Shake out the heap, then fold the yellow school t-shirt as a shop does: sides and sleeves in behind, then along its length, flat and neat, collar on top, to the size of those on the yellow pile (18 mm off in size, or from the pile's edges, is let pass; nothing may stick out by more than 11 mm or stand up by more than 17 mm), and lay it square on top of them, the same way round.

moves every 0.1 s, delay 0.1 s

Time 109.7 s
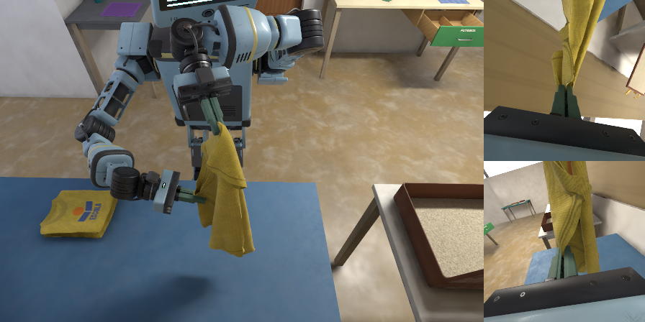C549 R472666360596528494494500400003e375667424 L488598356535547419590509543002e537585433

R482485506501500510500 L506504506507496515500
R482485506501499510500 L505503506507496515500
R481485506500499510500 L504503507507496516500
R481485506500500509500e487476501 L504503508507496516500
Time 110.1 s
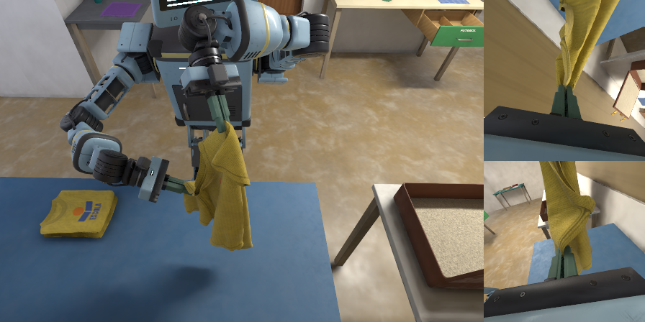C549 R463660363590542495494500400003e368657424 L490600359526563427583525550002e542587432

R481486506501500510500 L504502507507496515500
R481485506501500510500 L504503507507496515500
R481486506501500510500 L504503507507496516500
R481485506501499510500 L504502507506496516500e515504502
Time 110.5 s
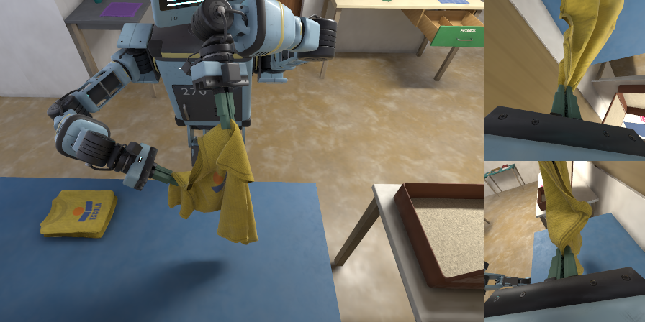C549 R455653366583555495494500400003e362647425 L492602362514575435572538559002e547589431

R481484506500499510500 L504502507506496515500
R481484507500500510500 L503502508507496515500
R484483508499500509500 L503505509508494513500
R487481509498501509500 L503508510509492511500
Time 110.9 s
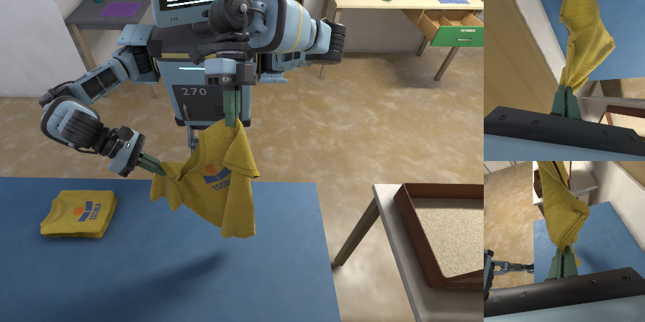C549 R447646369574567495494499400003e360639426 L493603365499583444558547567002e553592432

R489480509497501510500 L503509511509492510500
R489479510497501510500e497475504 L504508512509491510500
R489479510497501510500 L504508512509491510500
R489479510497501510500 L504508512509491509500
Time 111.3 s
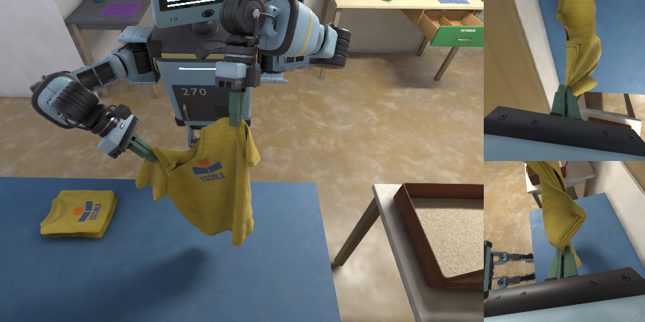C549 R441637373563577491493494400003e358629427 L495607370492589455541544580002e556594431

R489479510497500510500 L504508511510491509500
R489480510497500510500 L503508511510491510500
R489480510496501510500 L503508511509492510500
R489479510496501510500 L503507511509492510500e512504503
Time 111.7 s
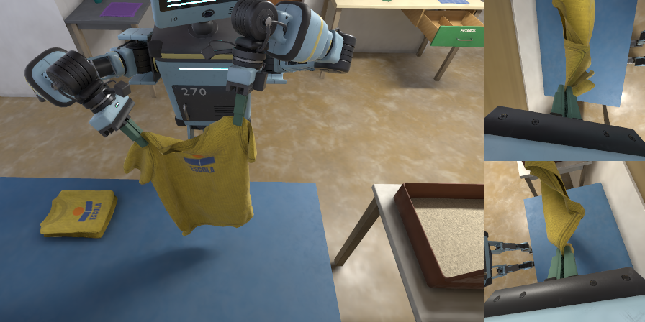C549 R437629377552584487494489401003e358620429 L496610375485592465525538589002e560598431

R488478510497501510500 L503508511510491510500e513505504
R488478509497501510500 L503507511509491509500e512508502
R489479509497501510500 L503508511509491509500
R489480509497501509500 L503506510509492509500
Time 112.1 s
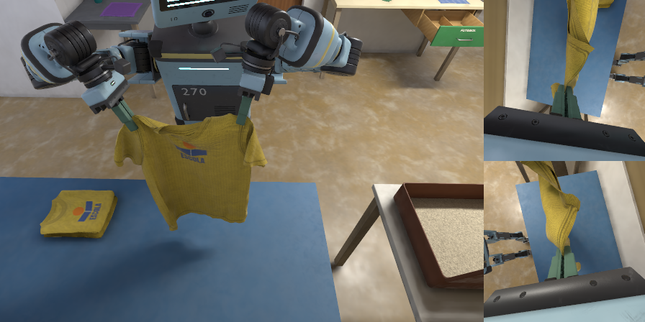C549 R431619382537591481494482402003e359611431 L497613380474594476506526596002e565601432

R493488506498500506500 L502504507506495506500
R498496502
R500500500500500500500 L499500500
hold
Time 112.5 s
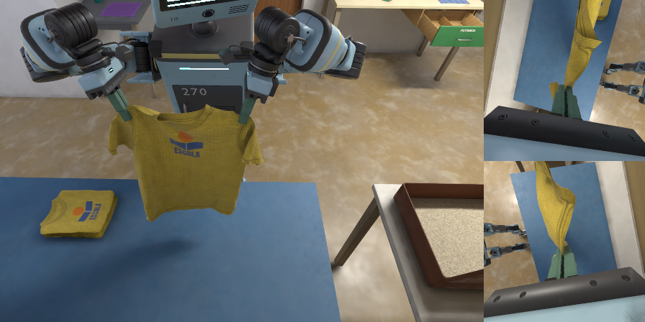C549 R429614384530593479495479402003e360607433 L498615383468593481499520598002e569603432

hold
hold
hold
hold
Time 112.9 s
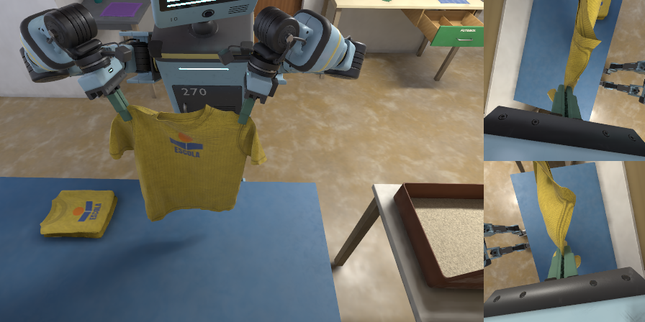C549 R429615384531593479495480402003e360607433 L498615383469593481499520598002e569603432

hold
hold
hold
hold
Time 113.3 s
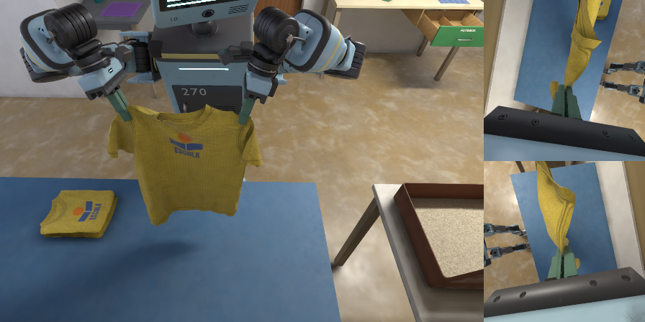C549 R429615384531593479495480402003e360607433 L498615383469593481499520598002e569603432

hold
hold
hold
hold
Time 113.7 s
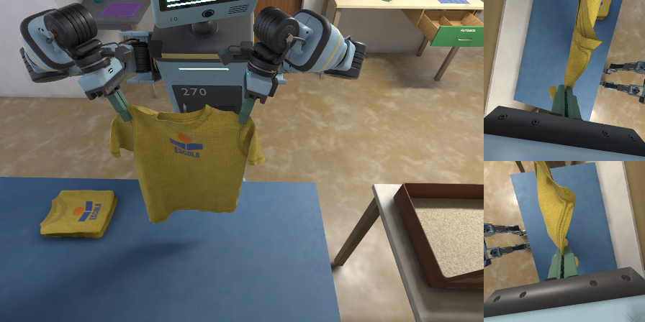C549 R429615384531593479495480402003e360607433 L498615383469593481499520598002e569603432

hold
hold
hold
hold
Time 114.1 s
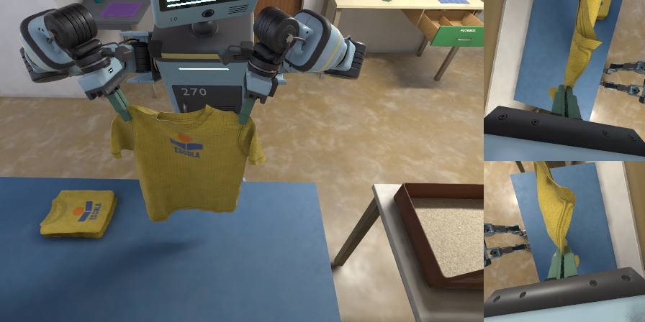C549 R429615384531593479495480402003e360607433 L498615383469593481499520598002e569603432

hold
hold
hold
hold
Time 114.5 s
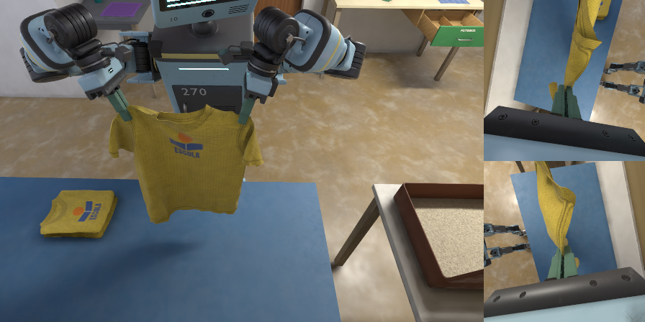C549 R429615384531593479495480402003e360607433 L498615383469593481499520598002e569603432

hold
hold
hold
hold
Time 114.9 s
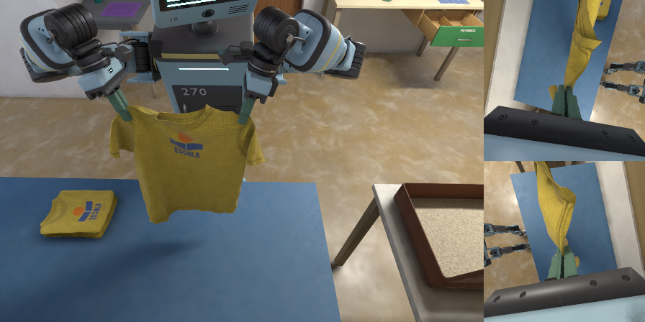C549 R429615384531593479495480402003e360607433 L498615383469593481499520598002e569603432

hold
hold
hold
hold
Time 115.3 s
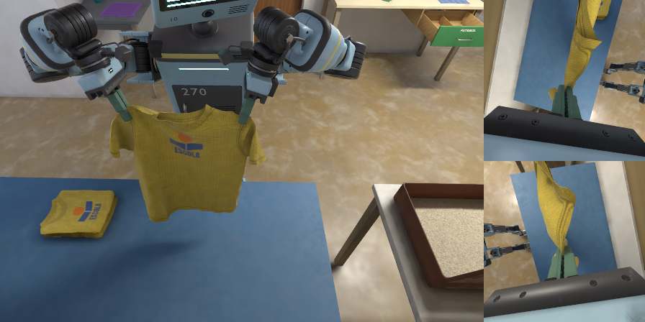C549 R429615384531593479495480402003e360607433 L498615383469593481499520598002e569603432

hold
hold
hold
hold
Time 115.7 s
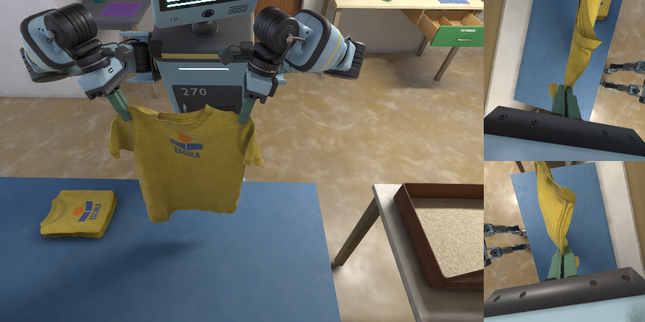C549 R429615384531593479495480402003e360607433 L498615383469593481499520598002e569603432

hold
hold
hold
hold
hold
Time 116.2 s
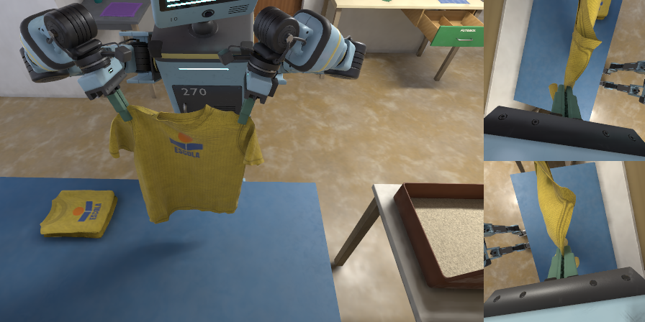C549 R429615384531593479495480402003e360607433 L498615383469593481499520598002e569603432

hold
hold
hold
hold
hold
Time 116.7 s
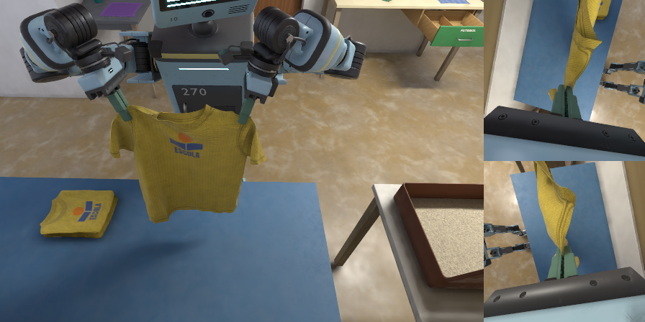C549 R429615384531593479495480402003e360607433 L498615383469593481499520598002e569603432

hold
hold
hold
R496498500500501507500 L501498500500500498500
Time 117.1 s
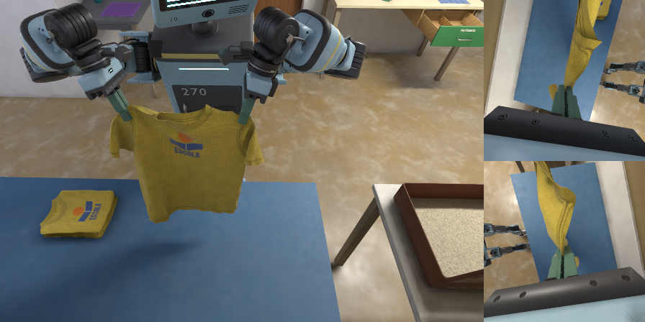C549 R429615384531593479495480402003e360607433 L498615383469593481499520598002e569603432

R492496500500502513500e513484500 L503495500500499496500
R492495500500502516500e514477504 L503494500500499496500
R493492499500501515500e515473506 L503491499500500496500
R495477495501501509500e520468509 L502477494e495495501
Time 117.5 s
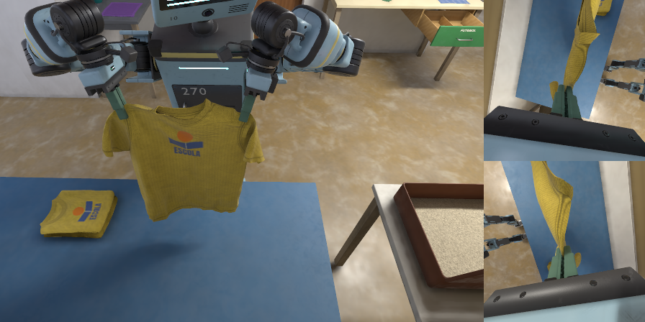C549 R427613384518596479496479402003e365600434 L498613383472594480499520598002e567601433

R498463493500500503500e522464514 L500463493499500499500e480480500
R499500502e499489509 L499501502e499498501
R500541513e474513505 L499541514e524519503
R500560516e467525501 L501560516e533530502
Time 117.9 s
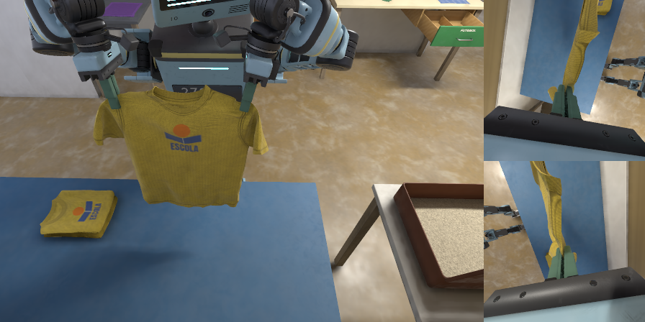C549 R425606383507598479498479402003e370590438 L499606382475595480500521598002e563597433

R501536511 L501536511
R500506504 L501507503
R499474493500500500500 L500475493
R500448484 L499449484
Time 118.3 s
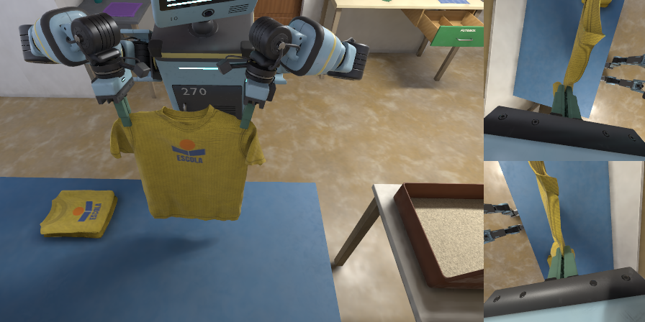C549 R425622387507598479497480402003e361596438 L499622386475595480500521598002e571605433

R500441482e535474500 L499442482
R500464489 L500464489
R500492498 L500492498
R500527508 L501527508e519512501
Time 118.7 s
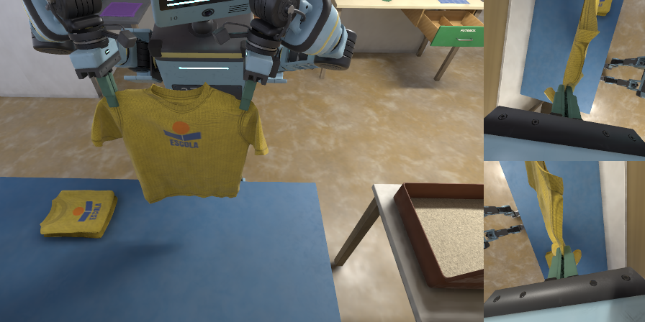C549 R425602382507598480498480402003e373588438 L499602380475595481500520598002e559595432

R500552515 L501552515e533524503
R500559517e469524501 L501559518e532528504
R500537512e481514502 L500537512
R500505504e496499503 L500505504
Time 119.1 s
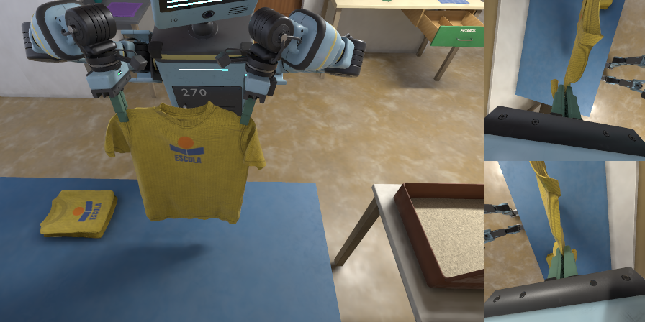C549 R425617386507598479498479402003e363596438 L499617384476595480500521598002e570604433

R499484494 L500483494
R500468487 L500468487
R500474489 L499474490
hold
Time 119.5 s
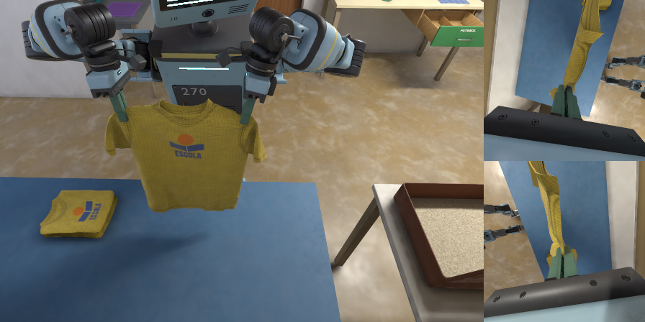C549 R425615385507598480498480402003e365593438 L499614384475595480500520598002e568601433

L500500500
hold
hold
hold
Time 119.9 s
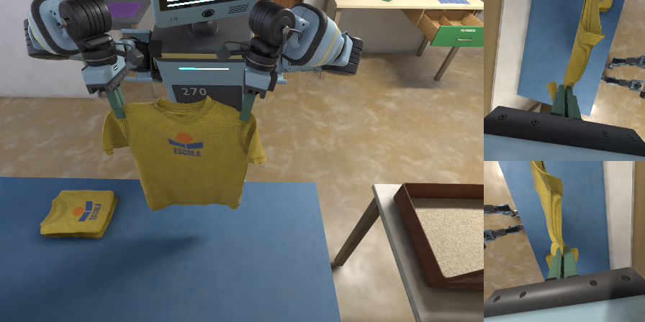C549 R425613384507598479498479402003e367593437 L499612383475595480500521598002e566600432

hold
hold
hold
hold
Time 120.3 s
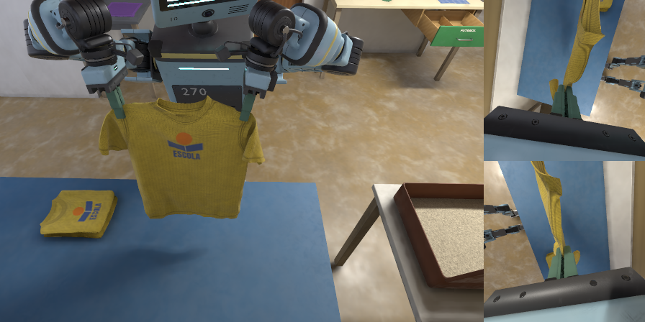C549 R425613384507598479498479402003e367593437 L499612383475595480500521598002e566600432

hold
hold
hold
hold
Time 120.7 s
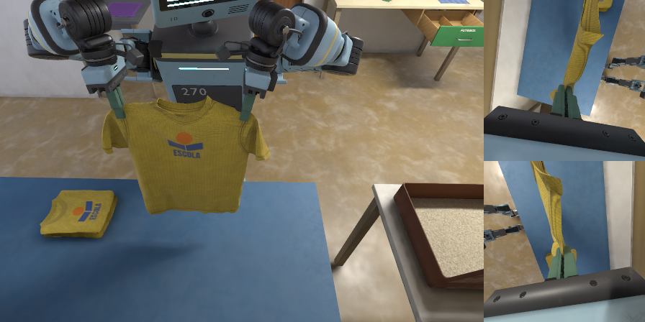C549 R425613384507598479498479402003e366593437 L499612383475595480500521598002e566600432

hold
hold
hold
hold
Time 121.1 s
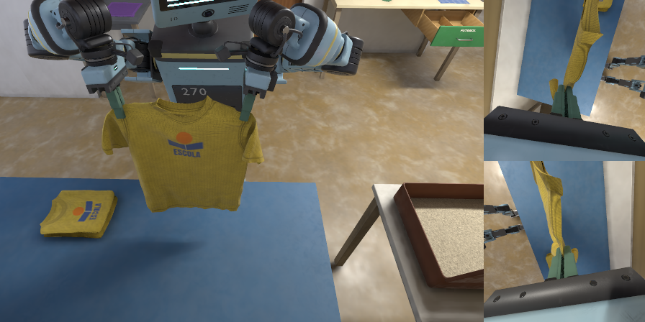C549 R425613384507598479498479402003e366593437 L499612383475595480500521598002e566600432

hold
hold
hold
hold
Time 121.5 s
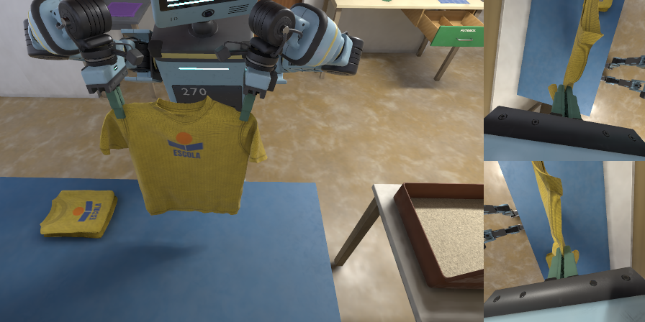C549 R425613384507598479498479402003e366593437 L499612383475595480500521598002e566600432

hold
hold
hold
hold
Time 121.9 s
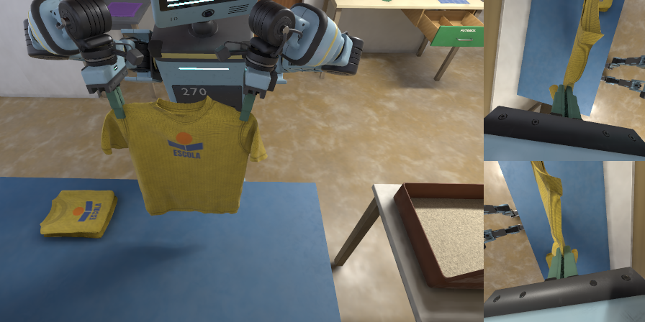C549 R425613384507598479498479402003e366593437 L499612383475595480500521598002e566600432

hold
hold
hold
hold
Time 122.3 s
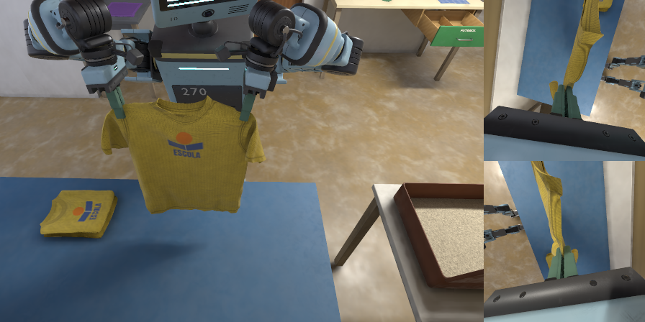C549 R425613384507598479498479402003e367593437 L499612383475595480500521598002e566600432

hold
hold
hold
hold
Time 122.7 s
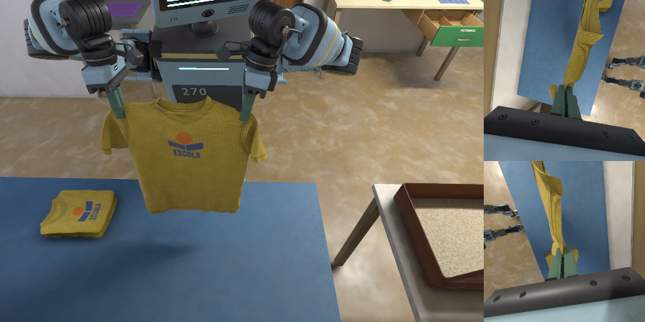C549 R425613384507598479498479402003e367593437 L499612383475595480500521598002e566600432

hold
hold
hold
hold
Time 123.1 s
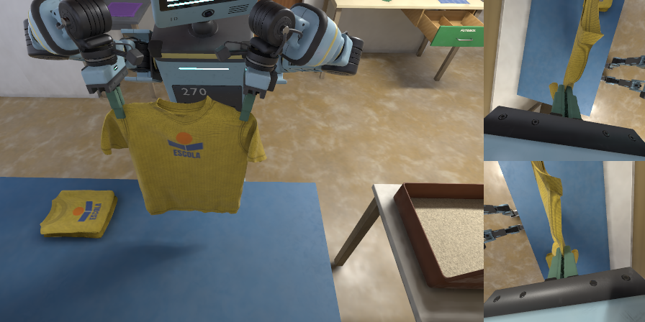C549 R425613384507598479498479402003e367593437 L499612383475595480500521598002e566600432

hold
R502500504507500500500 L503500503508501500500
R504501509514500500500e514495496 L506501508514501500500
R503503515511499500500e504492504 L505503515511501499500
R501504523e491493510 L503503523
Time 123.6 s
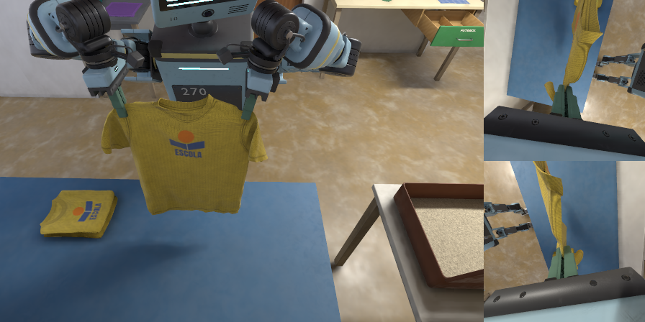C549 R426613386507599490498490401003e369592436 L500613384475596490501510599002e565601431

R500505533 L501502533
R501507539 L501504539
R501507541 L501505541e521502513
R501509543 L501507542e521501514
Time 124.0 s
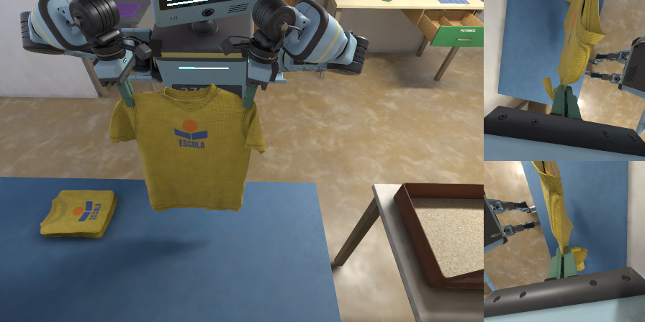C549 R426616401507599492498492400003e363591441 L501615400476597494501507600002e571601435

R501510544 L502508544e520501514
R501511545 L501508546500500501500e518502515
R501512543 L501510543e516502514
R501513539 L501512539501500500500e513500513
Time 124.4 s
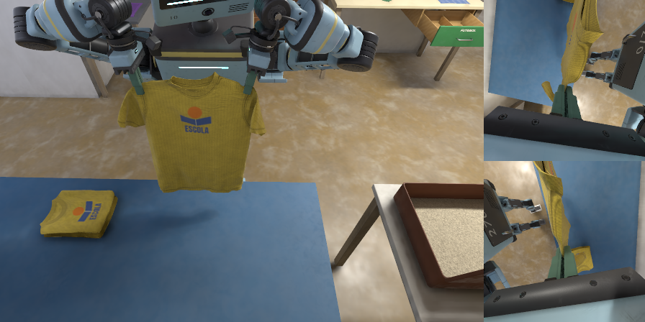C549 R427621421507599492498492400003e355590448 L501618419475597493501508600002e579602441

R500514532 L501512532e510502509
R500514526 L501512526e510503508
R501516519 L500514518
R501516512 L500515511
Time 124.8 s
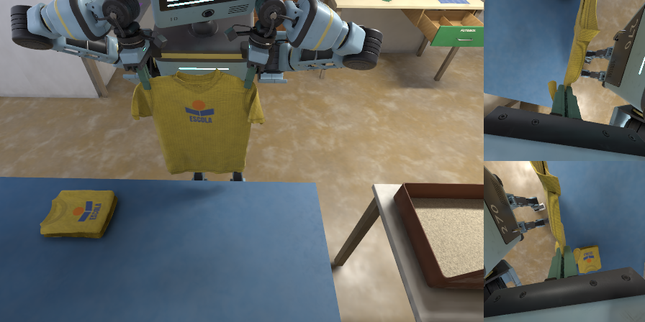C549 R427627433507599492498493400003e350591452 L502624431475597494501507600002e585603446

R500519505 L500519505
R500521500 L500521501
R499523496 L500523497
R500524493 L500524494
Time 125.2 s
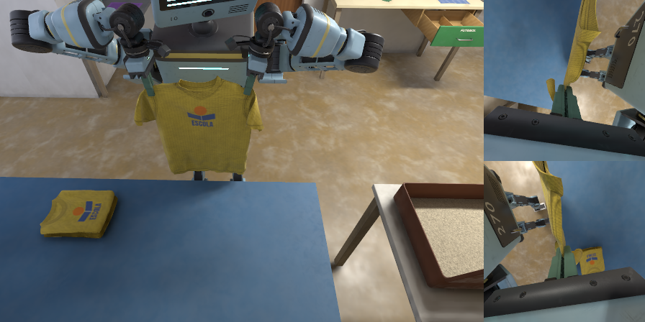C549 R427636436507599493498493400003e349594451 L501633434475597494501507600002e587606446

R500525489 L500525489
R499524484 L500524483
R499522476 L500522475e501511495
R499520468 L499520469e498510493
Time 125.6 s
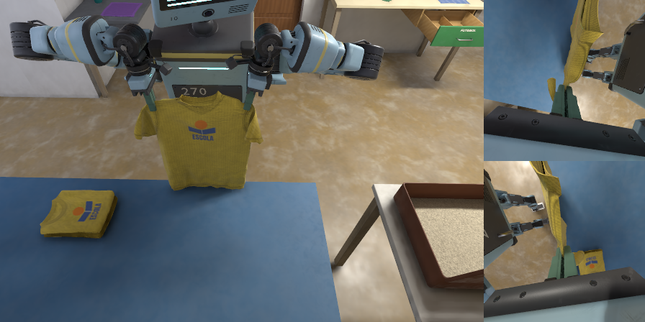C549 R427647430507600493498493400003e348599448 L501644428475597494501506600002e588612444

R499521463 L499521464e496512490
R499523461 L499523461e494514488
R499526461 L499526460e493515487
R499525460 L499525460e492513488
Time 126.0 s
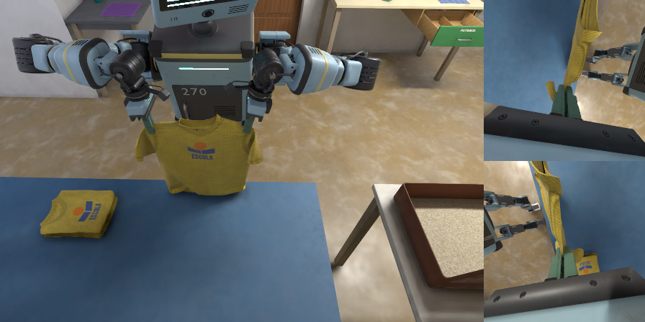C549 R427657413507600493498493400003e350606442 L501654412475597494501506600002e586618440

R499528460 L499528460e492514488
R500528459 L499529459
R499530459e511513486 L499531459
R499532460 L499532460
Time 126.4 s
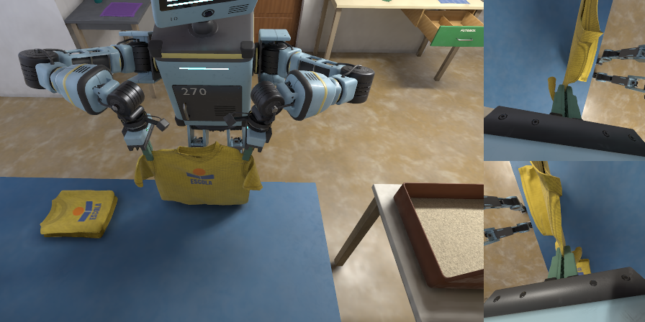C549 R426669396507600493498494400003e353613435 L501666394476597494501506600002e582624434

R500531461 L498531461
R499532462 L498532462
R499532462 L499532462
R500533463 L499533463500500500500e481514487
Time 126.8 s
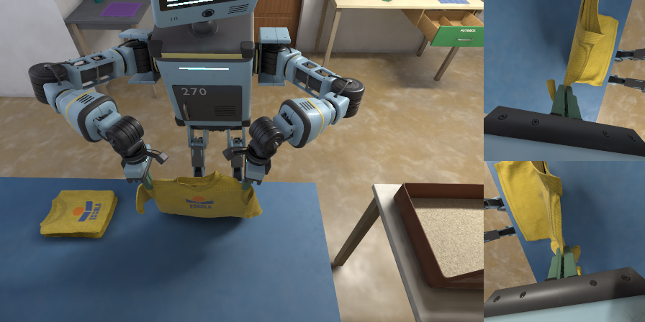C549 R426682381507600493498494400003e360621428 L500679379475597494501506600002e576631428

R500533464 L499534464e479513487
R499531468 L499531467
R500519480 L499519480
R501505493 L499505493
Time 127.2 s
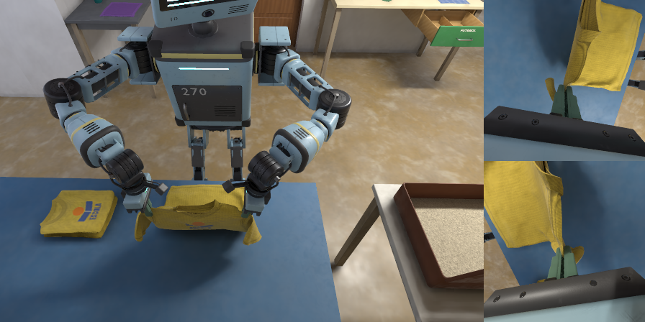C549 R425698364507600494498494400003e368630422 L500695362476597495501506600002e567638422

hold
hold
hold
hold
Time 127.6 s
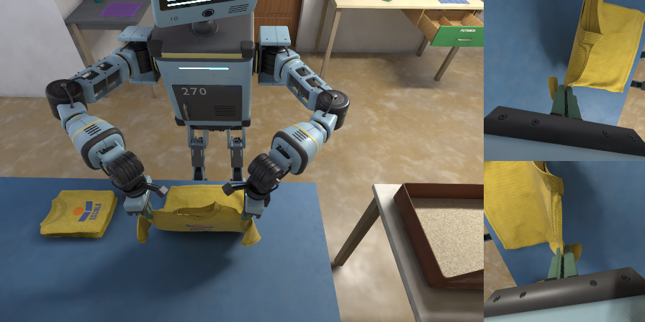C549 R426698364507599493498493400003e369631422 L500695361475597494501507600002e566639422

hold
hold
hold
hold
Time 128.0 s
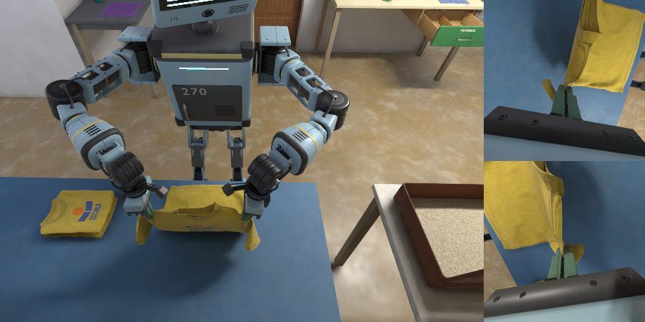C549 R426698363507600493498493400003e369631421 L500695361475597494501507600002e566639422

hold
hold
hold
hold
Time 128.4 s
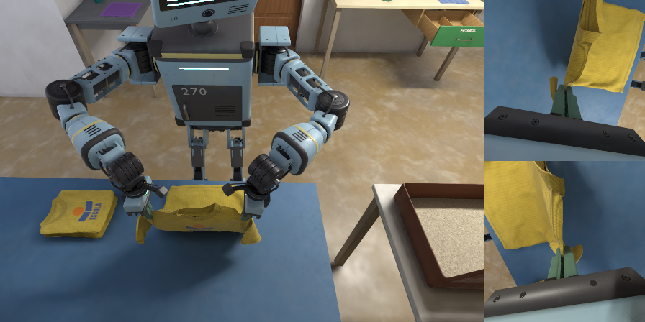C549 R426698363507600493498493400003e369631421 L500695361475597494501507600002e566639422

hold
hold
hold
hold
